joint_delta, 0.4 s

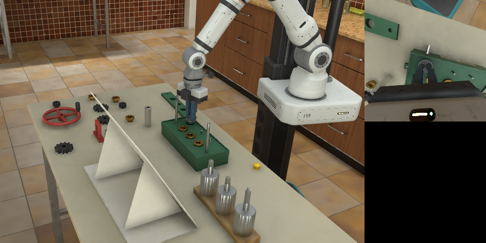R joints 83 34 111 0 35 -28, 121 -493 83, 0 0 -100, 82 57 0, 11. Torso joints 510. Base. Camera 1448 -841 776, -86 20 -47, 21 98 4

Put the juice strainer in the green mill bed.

R500507500500492500490 B500500500
